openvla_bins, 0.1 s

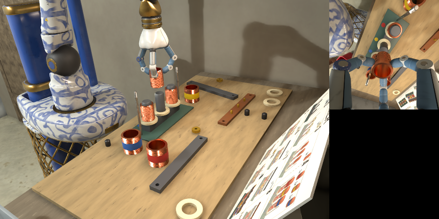R -24 -111 891, 8 89 45, 81 20 -55, 38, tips 0 -31 135, 23 11 133, -22 11 132. Base. Camera 498, -9 -88 -46

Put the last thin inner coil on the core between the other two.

128 133 132 128 128 128 42 128 128 128 128 128 128 128 128 128 128 128 128
